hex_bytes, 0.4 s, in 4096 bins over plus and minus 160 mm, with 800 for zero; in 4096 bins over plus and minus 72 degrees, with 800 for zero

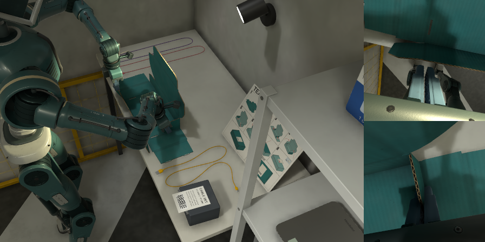R -56 1235 1093, 30 94 15, 43 0 -90, 2. L -282 1153 1268, 1 100 1, 41 1 -91, 4. Base. Camera 2072, 0 73 68, 100 0 0

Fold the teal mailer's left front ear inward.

800800800800800800F7C6D06CEA1280280D800FF2800800800
